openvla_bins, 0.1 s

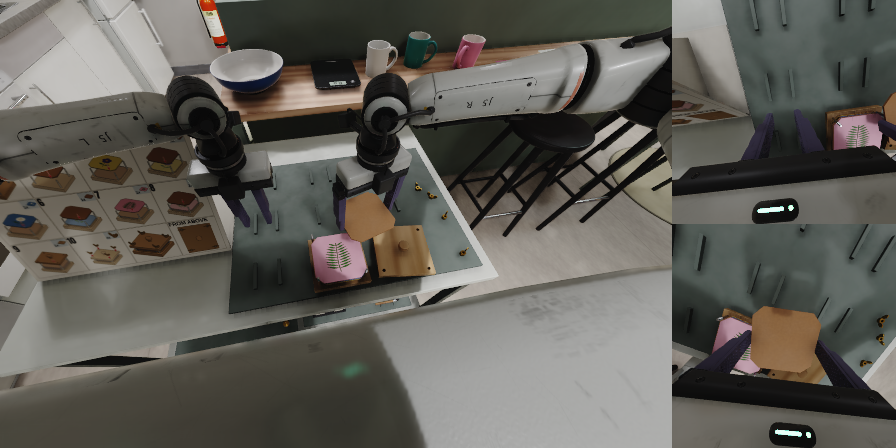R 68 -24 525, 0 53 85, 90 -37 23, 117. L -180 -12 513, 0 54 84, 98 -16 10, 38. Base. Head -10 57. Camera 528, 0 -54 -84

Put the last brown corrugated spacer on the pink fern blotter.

118 139 121 128 134 137 231 128 128 128 128 128 128 76 128 128 128 128 128
